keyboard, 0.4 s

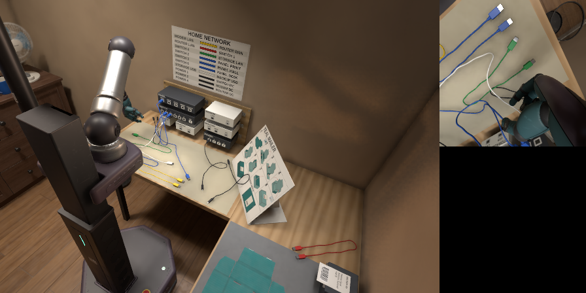R -382 833 1187, 87 47 -12, -45 87 18, 13, tips 15 27 124, 15 67 125, 6 43 74, -10 40 66, -21 39 59. Base. Camera 997, 6 64 76, 100 -9 0

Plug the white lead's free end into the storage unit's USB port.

> d7 r12 s39 i8 e11 j9 x1
